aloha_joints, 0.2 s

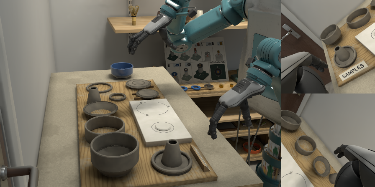R joints 45 40 -17 136 43 -115 43, 439 -249 241, 0 0 -100, 100 0 0, 96, tips 15 -36 106, 21 130 107, 4 130 108. L joints 16 -8 -15 140 -14 -115 4, 397 151 139, -4 0 -100, -100 0 4, 96, tips 15 12 123, 21 -106 124, 4 -106 125. Torso joints 304. Camera 917 758 555, -36 -85 -39, -92 39 1
[0.280, -0.133, -0.260, 2.436, -0.251, -2.012, 0.075, 1.00, 0.015, 0.012, 0.123, 0.021, -0.106, 0.124, 0.004, -0.106, 0.125, 0.793, 0.700, -0.302, 2.372, 0.757, -2.013, 0.757, 1.00, 0.015, -0.036, 0.106, 0.021, 0.130, 0.107, 0.004, 0.130, 0.108, 0.304]

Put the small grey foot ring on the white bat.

[0.277, -0.133, -0.261, 2.435, -0.252, -2.009, 0.075, 1.00, 0.015, 0.012, 0.123, 0.021, -0.106, 0.124, 0.004, -0.106, 0.125, 0.753, 0.783, -0.317, 2.343, 0.764, -1.909, 0.774, 1.00, 0.015, -0.029, 0.113, 0.021, 0.122, 0.114, 0.004, 0.122, 0.115, 0.304]
